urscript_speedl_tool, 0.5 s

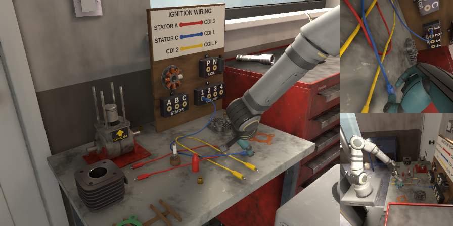R 210 430 693, 43 90 8, -17 0 98, 9, tips 15 24 90, 15 55 92, 5 36 62. Base. Camera 440, -2 39 92, 100 5 0

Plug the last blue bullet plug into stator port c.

speedl(in_tool([0.003, 0.001, 0.007, 0.00, 0.00, 0.00]), a=5)
rq_move(233)
set_thumb([0.000, 0.006, 0.000])
set_index([0.000, -0.007, -0.001])
set_middle([0.000, 0.000, 0.000])
set_base([0.000, 0.000, 0.000])
